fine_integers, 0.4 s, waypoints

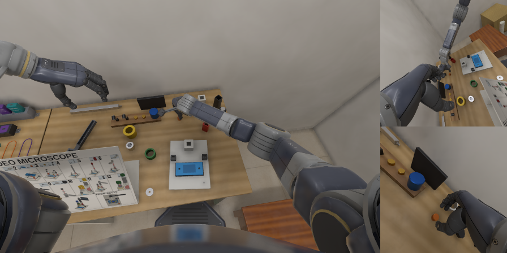R 583 60 57, 0 0 -100, 94 33 0, 38, tips 15 21 124, 24 73 125, 6 74 125, -10 40 66, -21 39 60. L 400 292 392, 0 0 -100, -36 93 0, 69, tips 15 -5 125, 21 -89 126, 4 -89 125, -12 -90 122, -27 -89 109. Base. Head 0 60. Camera 100 2 773, 49 0 -87, 0 -100 0
58313,5996,5713,18188,25571,-9,3775,1493,2070,12443,2373,7332,12547,617,7358,12503,-972,4046,6629,-2130,3898,5991,40003,29190,39151,-5753,30857,-23,6949,1514,-458,12466,2094,-8899,12563,408,-8914,12532,-1237,-8997,12162,-2749,-8919,10880,0,0,0,5,10524

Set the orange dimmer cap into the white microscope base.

58475,5942,3529,18083,25640,-27,3779,1507,2056,12443,2381,7257,12556,615,7310,12510,-976,4048,6635,-2118,3897,6012,40051,29208,39130,-5753,30859,-4,6984,1527,-426,12465,2091,-8845,12559,412,-8914,12534,-1240,-8980,12162,-2746,-8904,10884,0,-3,0,22,10510
